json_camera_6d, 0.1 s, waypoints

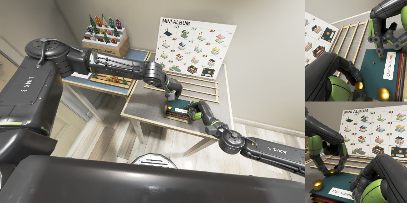R 164 35 551, -61 0 79, 25 -95 19, 0, tips 21 44 80, 17 49 125, 6 44 74, -10 40 66, -22 39 60. L 98 -17 574, -1 55 83, -89 38 -26, 14, tips 17 -33 124, 23 -61 125, 6 -61 124, -10 -40 61, -21 -40 55. Base. Head 5 57. Camera 543, 0 -55 -83
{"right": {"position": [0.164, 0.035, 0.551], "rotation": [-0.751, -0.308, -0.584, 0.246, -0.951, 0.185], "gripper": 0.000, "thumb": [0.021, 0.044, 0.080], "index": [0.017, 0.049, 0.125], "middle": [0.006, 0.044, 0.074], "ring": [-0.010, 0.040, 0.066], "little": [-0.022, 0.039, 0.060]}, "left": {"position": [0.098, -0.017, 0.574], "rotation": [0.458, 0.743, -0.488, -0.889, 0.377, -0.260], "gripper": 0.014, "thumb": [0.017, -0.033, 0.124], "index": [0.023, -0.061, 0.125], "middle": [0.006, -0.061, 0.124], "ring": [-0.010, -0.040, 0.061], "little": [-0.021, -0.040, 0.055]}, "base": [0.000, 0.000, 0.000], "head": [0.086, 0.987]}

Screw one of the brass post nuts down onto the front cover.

{"right": {"position": [0.164, 0.036, 0.554], "rotation": [-0.755, -0.310, -0.578, 0.244, -0.951, 0.191], "gripper": 0.000, "thumb": [0.021, 0.044, 0.080], "index": [0.017, 0.045, 0.124], "middle": [0.006, 0.044, 0.074], "ring": [-0.010, 0.040, 0.066], "little": [-0.022, 0.039, 0.060]}, "left": {"position": [0.098, -0.021, 0.576], "rotation": [-0.031, 0.838, -0.545, -1.000, -0.026, 0.018], "gripper": 0.001, "thumb": [0.015, -0.043, 0.121], "index": [0.023, -0.058, 0.124], "middle": [0.006, -0.058, 0.123], "ring": [-0.010, -0.041, 0.057], "little": [-0.021, -0.041, 0.052]}, "base": [0.000, 0.000, 0.001], "head": [0.090, 0.985]}
